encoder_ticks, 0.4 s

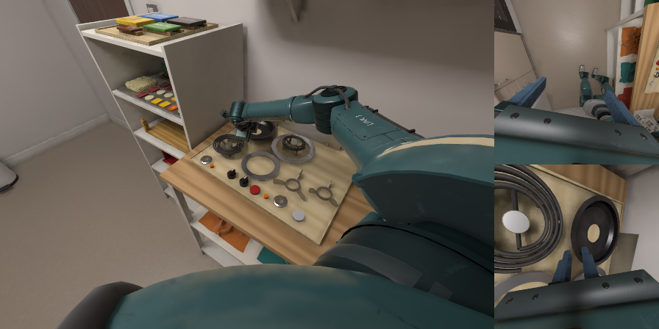R joints 77 39 -102 59 -127 62 -1, 639 -429 68, 36 -46 -81, 50 -64 58, 20. L joints -4 133 35 103 140 -102 34, 328 296 493, 0 0 -100, 0 -100 0, 110. Torso joints 493. Base. Head -34 46. Camera 96 -46 562, 58 -39 -72, -56 -83 0
2929,2495,889,2715,602,2751,2041,20,2005,3559,2449,3224,3636,891,2438,110,493,0,0,2048,1658,2567

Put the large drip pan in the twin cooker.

2886,2446,895,2590,619,2685,1996,20,2006,3559,2449,3224,3636,891,2438,110,493,0,0,2048,1658,2567
